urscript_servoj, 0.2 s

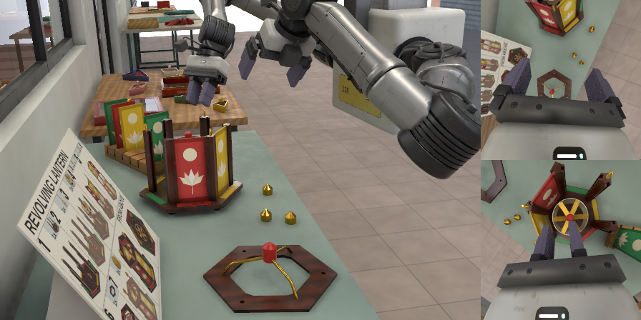R joints 126 36 -120 123 -95 45 49, 481 -76 246, 41 36 -84, 67 -74 0, 27. L joints 80 57 -44 128 -74 87 -19, 402 194 350, 23 -54 -81, -97 -4 -24, 94. Torso joints 224. Base. Camera 768 1149 548, -28 -90 -35, -95 31 -3
servoj([2.1908, 0.6266, -2.0900, 2.1543, -1.6628, 0.7769, 0.8554]) # right
rq_move(182) # right
servoj([1.3913, 0.9941, -0.7595, 2.2262, -1.2849, 1.5249, -0.3271]) # left
rq_move(0) # left
set_torso([0.224])
set_base([0.000, 0.000, 0.0000])

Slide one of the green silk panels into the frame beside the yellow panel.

servoj([2.2013, 0.7321, -2.1350, 2.1228, -1.6363, 0.8063, 0.7861]) # right
servoj([1.3896, 0.9950, -0.7601, 2.2271, -1.2862, 1.5241, -0.3278]) # left
set_torso([0.225])
set_base([0.000, 0.000, -0.0001])
